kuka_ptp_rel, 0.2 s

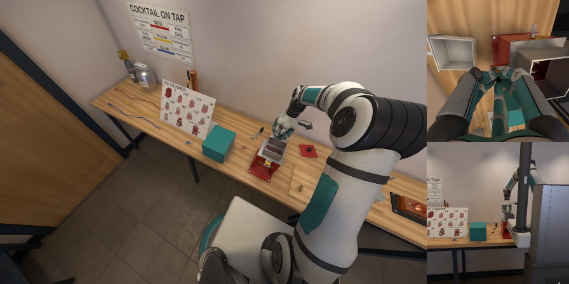R joints -14 34 90 2 64 -111, 594 140 197, -15 0 -99, -55 83 9, 12, tips 0 -15 147, 15 -5 147, 9 12 147, -6 11 145, -13 -6 146. Torso joints 706. Base. Camera 3 223 840, 48 28 -83, 50 -87 0

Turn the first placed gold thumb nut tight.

PTP_REL {A1 0.07, A2 0.30, A3 -0.33, A4 0.09, A5 0.34, A6 22.48}
GRIP(16.3)
SET_index({index_x -1.3, index_y 1.4, index_z -1.4})
SET_ring({ring_x -4.0, ring_y 1.8, ring_z 1.8})
